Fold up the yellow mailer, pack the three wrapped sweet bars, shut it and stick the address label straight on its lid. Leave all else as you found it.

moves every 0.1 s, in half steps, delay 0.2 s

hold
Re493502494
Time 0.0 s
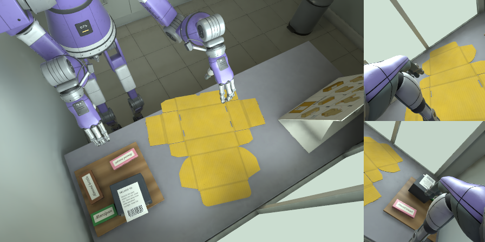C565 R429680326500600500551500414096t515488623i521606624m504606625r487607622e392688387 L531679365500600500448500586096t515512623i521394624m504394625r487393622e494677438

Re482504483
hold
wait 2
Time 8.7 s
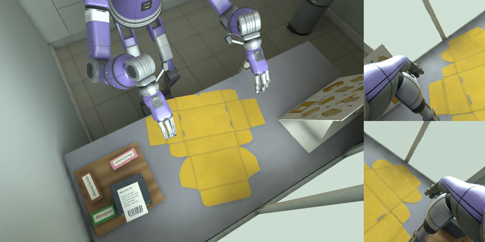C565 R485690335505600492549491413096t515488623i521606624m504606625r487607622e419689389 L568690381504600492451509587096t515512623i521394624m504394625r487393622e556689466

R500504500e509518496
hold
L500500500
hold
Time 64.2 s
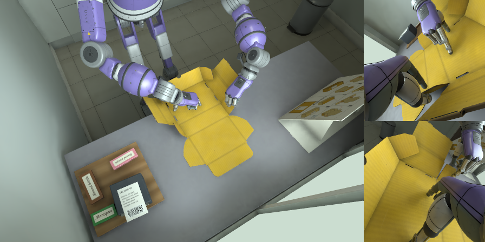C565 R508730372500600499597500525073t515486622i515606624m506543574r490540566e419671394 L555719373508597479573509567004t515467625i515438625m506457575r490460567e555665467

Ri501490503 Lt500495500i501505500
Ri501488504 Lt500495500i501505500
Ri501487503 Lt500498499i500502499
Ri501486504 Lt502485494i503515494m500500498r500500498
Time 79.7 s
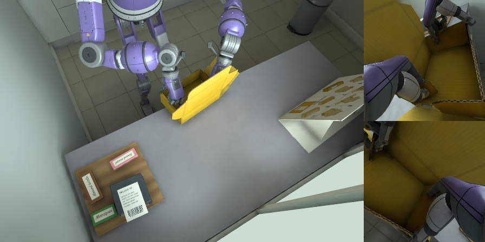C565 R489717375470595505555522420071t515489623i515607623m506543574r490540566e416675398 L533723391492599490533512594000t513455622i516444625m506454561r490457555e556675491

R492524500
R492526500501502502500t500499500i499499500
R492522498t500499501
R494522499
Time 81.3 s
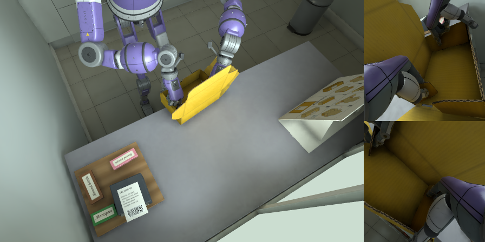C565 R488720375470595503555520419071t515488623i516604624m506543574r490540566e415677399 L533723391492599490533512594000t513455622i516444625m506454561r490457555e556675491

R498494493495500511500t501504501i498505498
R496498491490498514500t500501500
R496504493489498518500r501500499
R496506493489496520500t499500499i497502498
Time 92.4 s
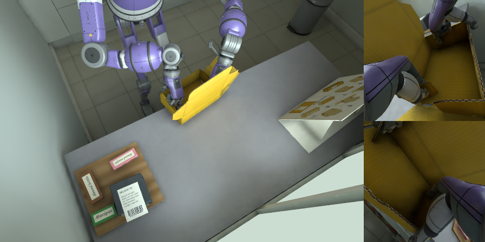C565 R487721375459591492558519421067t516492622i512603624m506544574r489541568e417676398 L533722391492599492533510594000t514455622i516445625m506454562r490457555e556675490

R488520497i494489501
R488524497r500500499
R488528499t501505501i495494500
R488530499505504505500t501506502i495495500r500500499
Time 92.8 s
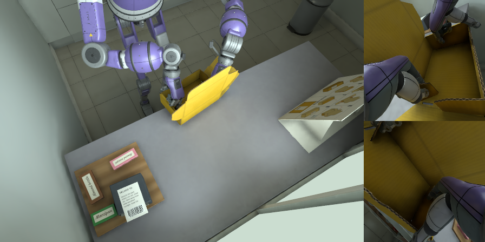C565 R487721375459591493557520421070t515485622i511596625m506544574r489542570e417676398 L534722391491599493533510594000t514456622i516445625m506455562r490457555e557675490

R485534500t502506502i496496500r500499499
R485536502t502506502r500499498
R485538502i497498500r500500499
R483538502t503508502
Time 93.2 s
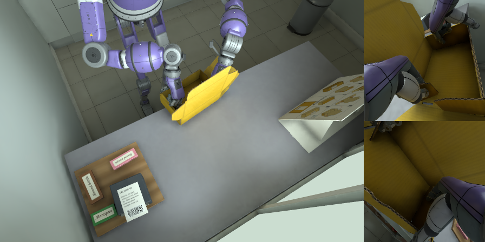C565 R487721375458591492557519420067t514486622i511594626m506544574r490542568e418676399 L534722391491599493533510594000t513456622i516445625m506455563r490457555e556675490

Ri498500500r500500499
Rt504508502i499501499r500499498
R483536502i499502499
Rt504504501i500503499
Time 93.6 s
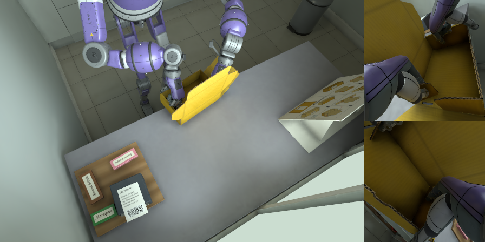C565 R487721375458590491557519420065t514488623i511593626m506544574r490542568e418676399 L534722391491599493533510594000t513456622i516445625m506455562r490457555e556675490

Rt504503501i501503500r500499498
Rt504502500i502502500r500499497
Ri503506499
Ri503508498r500498497
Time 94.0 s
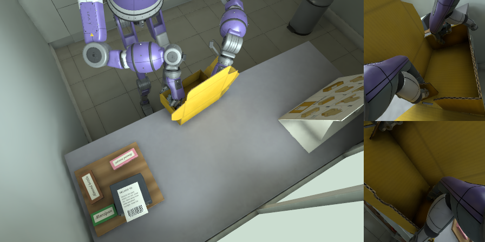C565 R487722375458590491557519420065t515490623i511596625m506544574r490541568e418676399 L534722391491599493533510594000t513456622i516445625m506455562r490457555e556675490

Rt503502501i502508498
hold
Rr499499497
hold
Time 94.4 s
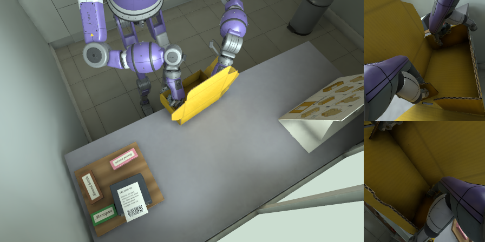C565 R487722374458590491557519420068t516490622i515604624m506544574r490540567e418676399 L534722391491599493533510594000t513456622i516445625m506455562r490457555e556675490

hold
Rt502503500
Rr500499497 L501502496500500500500
hold
Rt502502501
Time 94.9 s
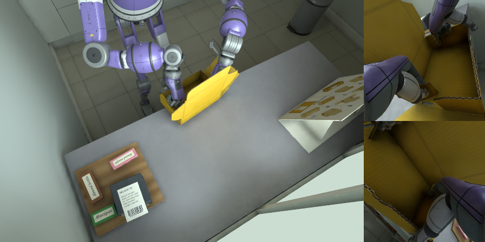C565 R487722374458590491557519420069t517490623i515605623m506544574r490540566e418676399 L534722391491599493533510594000t513456622i516445625m506455563r490457555e556675490

Rt501502501
Rr500499498 Lt506474486i506530484
R485534509t500504501 L500506500t503488495i503514495
R485532509509504504500 L501508502503498503500t500501500i500499500
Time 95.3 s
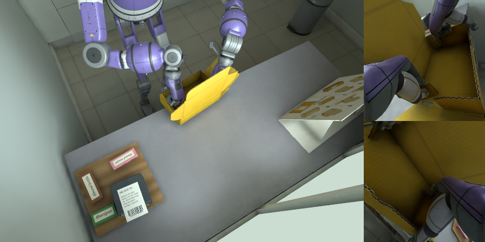C565 R487722374458590492557519420071t516489622i515605623m506544574r490540565e418676399 L534722391492599492533510594000t513456622i516445625m506455563r490457555e556675490

R488530507511504505500 L501510502
R488528507511502505500 Lt500501500i499499500
R488528507511502505500 L500508500t500501500i499498500
R490526508511502505500t500503501 L500506500t500503500i499496500
Rr499500499 L501488502t502513501i499491500m500501505r500502505
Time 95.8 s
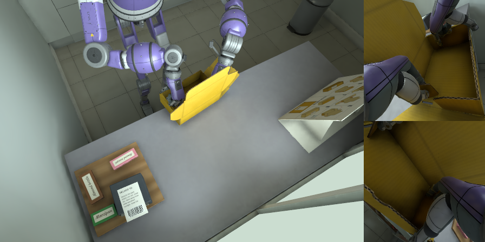C565 R487722374457590493556521420069t516490623i515605623m506544574r490540565e419676399 L534722391491599493532510594000t513458623i516443626m506455563r490457556e556675490

R490526508509502504500 L501460504t503518501i499490500m500501504
L501432502t502514501m500501508r500502509
Rt499503500r499500500 L501422504t501506501m500500504r500501506
L507426512500500500500m500499504
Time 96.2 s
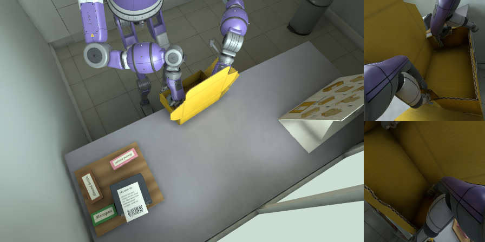C565 R487721374456589494556522420070t516489623i515605623m506544574r490540565e419676398 L534718392491599493532509594009t514470624i515435626m506456566r490458559e558674490

Rt499502500 L512434524496502501500t500499500m500500502r500500502
L526448544489502501500m500500502
L538462561485502502500m500500502
Rt499501500r500500501 L550472579483502504500m500500502
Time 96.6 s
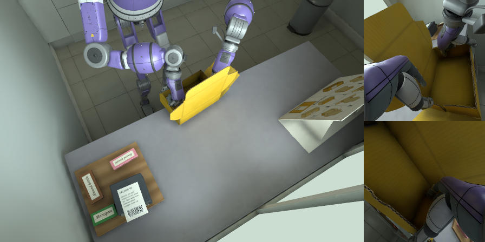C565 R487721374456589494555523420068t516491622i515605623m506544574r490540565e419676398 L535703395491599492532511594017t515476625i515431626m506456571r490459565e562668492

L556480587479504503500t500501500
Rr499501501 L558490589476504504500t500506500i500494500
Rr499501501 L558498587474504506500t500512500i500488500
L557512577473504508500t500516500i500484500
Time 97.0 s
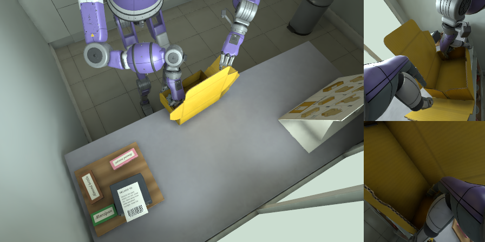C565 R487721375456589495555523420068t516491622i515605623m506544574r490539566e419676398 L545696410489597479534523591016t515475624i515431626m507456573r490459566e568659514

Rr499501501 L557526566473504508500t500517500i500483499
L557540558472502511500t500518500i500483499e446552558
L561550561467504514500t500518500i500485500e420602545
L549548552472504511500t500515498i500486498
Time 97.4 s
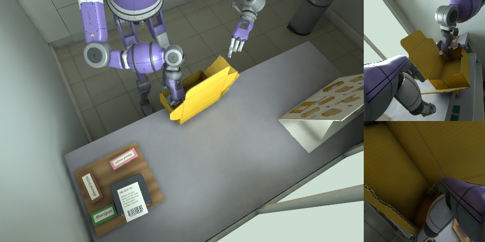C565 R487721375456589494555522420068t515492622i515605623m506544574r490540566e419676398 L554696424485592464535539585037t515489624i515417626m507456574r490459566e567647534

L525530529484502506500
hold
hold
Rr499501502
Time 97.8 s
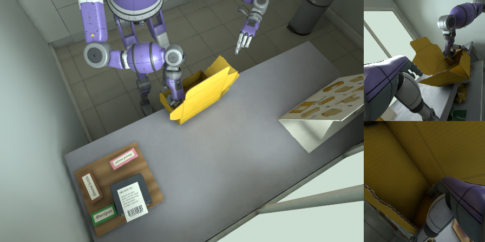C565 R487721375456589494555522420068t515492622i515605623m506544574r490540566e419676398 L565704435477581446533558574068t515510624i515397624m507456574r490459566e555663540

hold
hold
L499502498
hold
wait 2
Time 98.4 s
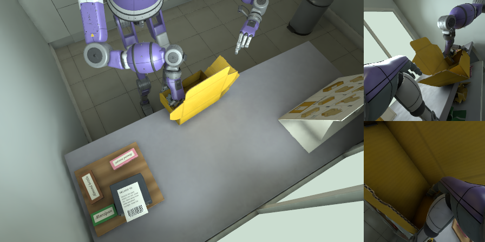C565 R487721375456589494555522420068t515492622i515605623m506544574r490540566e419676398 L565704435477581446533559574071t515512623i515395623m507456574r490459566e555663540

Rr499502502
Li501500500m500500502
Li502499501m499499516r500502508
Li504499501m498481539r499495532
Rt500497501r500501502 Li505500500m498457546r497464552
Rt500496501 Lm499447532r499436544
Lm500461511r498441521
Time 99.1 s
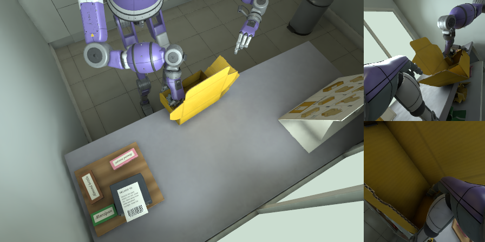C565 R487721375456589494555522420068t515492622i515605623m506544574r490541566e419676399 L565704435477581446533559574076t515512623i518393624m505448604r488460589e554663540

Lm500476501r499473503
Rr499501501 Lr499489498
Rt501503501
Lm500498500
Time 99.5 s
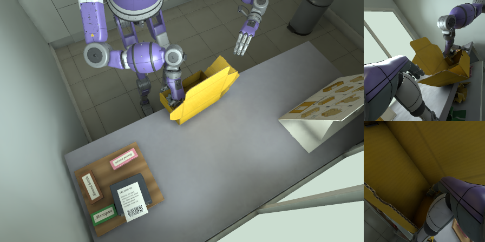C565 R487721375456589494555522420074t514486622i515605623m506544574r491541566e419676399 L565704435477581446533559574096t515512623i521399626m504397625r488398623e554663540

Rt501504501
Rr499500501
Rt501504501
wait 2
Rt501504501 L498496485500502502500t500489502i500502500m500504500r500504500
Rr499501501 L494490474498502501500t500484502i500507500m500510500r500510500
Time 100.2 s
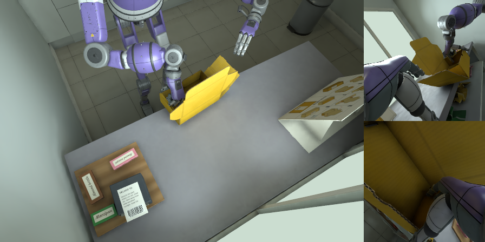C565 R487721375456589494555522420072t515488623i515605623m506544574r490540566e419676398 L565704435477581446533559574096t515512623i521399626m504394625r487393622e554663540

Rt501504501 L494488467498502501500t500483501i500508499m500512500r500512500
L493490469498504501500t500488500m500512500r500512500
L493490471498504501500t500489500i501507499m500512500r500512500
L492494473498502501500i501511500m500512500r500512500
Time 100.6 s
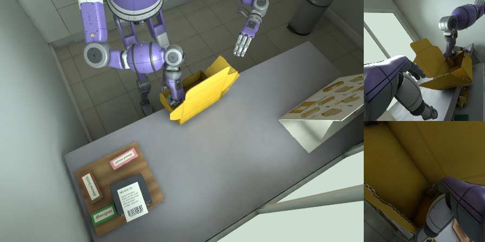C565 R487721375456589494555522420070t516489623i515605623m506544574r490540566e419676398 L564702430475580445533560573074t515495624i520408626m504405625r487405622e556664538

L495500478498502501500t500493500i500513500m500512500r500512500
L498506485496502501500i500505500m500505500r500505500
L498514491i500505500m500505500r500505500
L500520494498500501500t500498500i500502500m500501500
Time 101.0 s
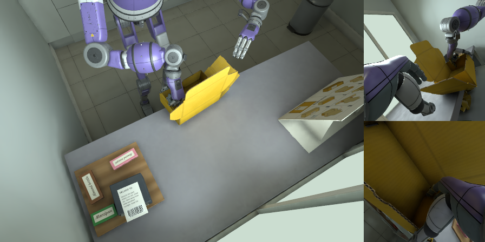C565 R487721375456589494555522420070t516489623i515605623m506544574r490540566e419676398 L562701426473579444534562571050t515485624i521420625m504420625r487420622e557666534

L499522496497500503500t501488498i500509499m500505499
Rr499500500 L501522496495500503500t500498500i500502500m500501500
L501522496t501489498i500507499m500505499
Rt500503500 L501522496498500501500t500506501i500497501m500500501
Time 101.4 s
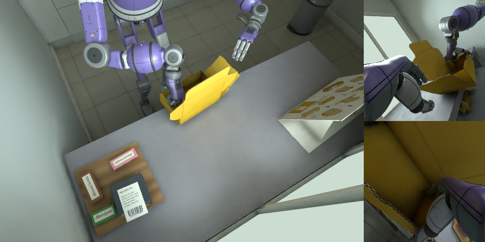C565 R487721375456589494555522420070t516489623i515605623m506544574r490540566e419676398 L561705425472577442534564569038t515478624i521426625m504423625r487423622e555669532

L499522498498500501500
L499522498498500501500
L500522498498500501500m500499500e493510494
L501522496498500501500e492510492
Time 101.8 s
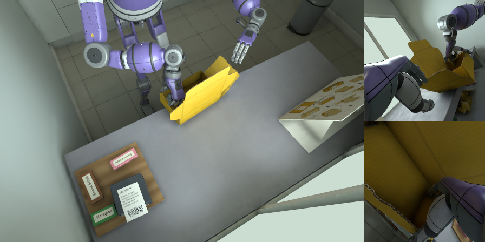C565 R487721375456589494555522420068t516491623i515605623m506544574r490540566e419676398 L561709425471575440533566567042t515482624i521424626m504424626r487423622e552673530

Rr499501501 L501520496495500503500e490512491
Rt499501500 L497520495
L490516491500502500500
L484504481505506497500
